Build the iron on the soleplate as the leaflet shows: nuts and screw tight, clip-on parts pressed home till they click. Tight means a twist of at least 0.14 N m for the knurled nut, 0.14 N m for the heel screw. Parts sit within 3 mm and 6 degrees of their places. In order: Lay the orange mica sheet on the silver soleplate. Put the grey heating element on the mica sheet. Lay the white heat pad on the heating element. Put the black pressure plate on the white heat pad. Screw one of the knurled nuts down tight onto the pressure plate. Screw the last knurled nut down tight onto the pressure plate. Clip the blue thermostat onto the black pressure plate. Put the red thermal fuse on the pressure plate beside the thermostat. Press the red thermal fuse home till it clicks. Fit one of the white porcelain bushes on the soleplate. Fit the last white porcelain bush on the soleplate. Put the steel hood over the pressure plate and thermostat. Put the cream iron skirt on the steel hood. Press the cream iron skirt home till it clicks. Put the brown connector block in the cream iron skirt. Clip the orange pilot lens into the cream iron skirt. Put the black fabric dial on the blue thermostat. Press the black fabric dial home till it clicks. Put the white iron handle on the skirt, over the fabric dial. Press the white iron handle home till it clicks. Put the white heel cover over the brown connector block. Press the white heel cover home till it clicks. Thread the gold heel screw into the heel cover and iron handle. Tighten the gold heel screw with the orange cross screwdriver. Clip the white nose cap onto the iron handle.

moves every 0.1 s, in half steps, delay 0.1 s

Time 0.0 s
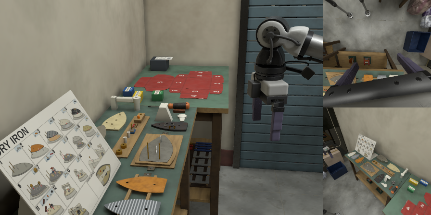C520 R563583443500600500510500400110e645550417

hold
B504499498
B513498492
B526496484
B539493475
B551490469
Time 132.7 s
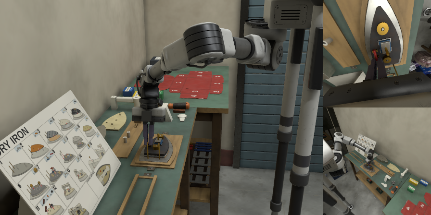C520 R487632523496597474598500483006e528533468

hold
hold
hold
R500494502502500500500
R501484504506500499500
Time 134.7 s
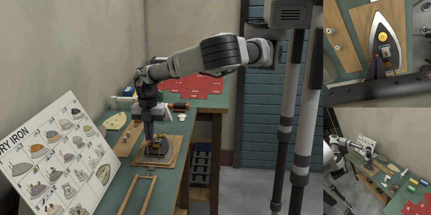C520 R488630528501600500599499483003e537538460

R500522500
R500518500
R502524500
R502526500
hold
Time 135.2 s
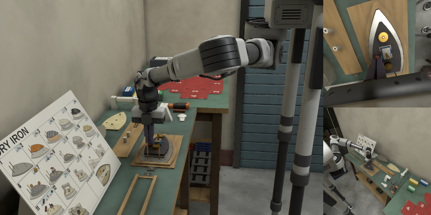C520 R488632528500600500599500483003e536540460

R502522500
R502512500
R502504500
R502494500
R502490500
R500490500
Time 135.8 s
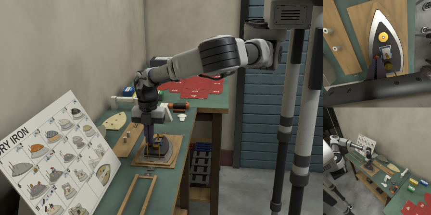C520 R488632528501600500599499483003e536539460

hold
hold
hold
R500480500
R496460503
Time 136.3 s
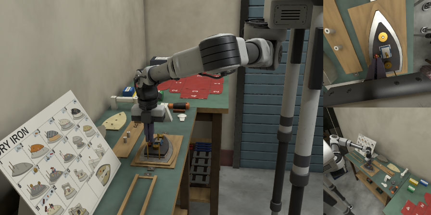C520 R488630528501600500599499483003e537538460

R479452518
R457462534500500500522
R436488550
R425512558
R425524560
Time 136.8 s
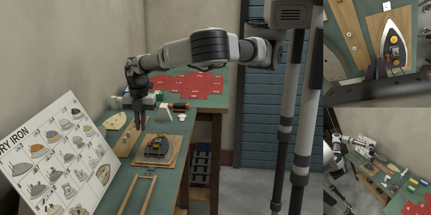C520 R478623535501600500599499483015e531535465

R430524555
R446528542
R462532529
R478530516
R491524506
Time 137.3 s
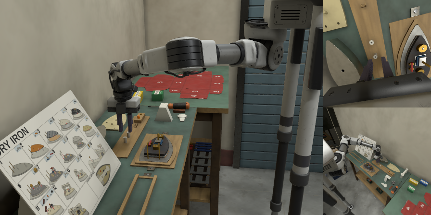C520 R464630546501600500599499483025e516542477

R498514500
hold
hold
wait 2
R500512500
R502522498
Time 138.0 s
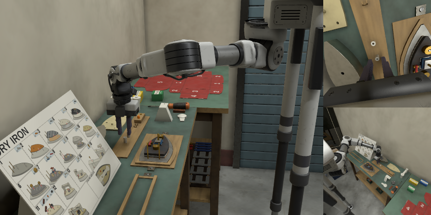C520 R463632547501600500599499483025e514544478

R502524498
R500516498
R500510500
hold
hold
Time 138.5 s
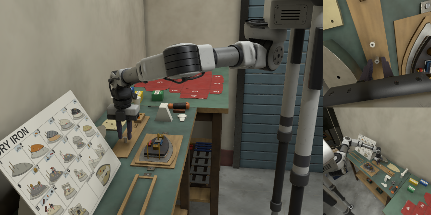C520 R463637546501600500599499483025e514547479

R500498500502500500484
R500500500
hold
hold
hold
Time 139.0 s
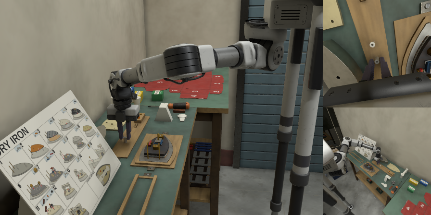C520 R463637546501600501599499483013e514547478

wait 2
R500500500500500500497
R500500500500500500497
R500500500500500500497
R500500500500500500497
R500496500500500500497
R503482495500500500497
R508464486500500500497
R522454464498500500497
R537452443498500500497
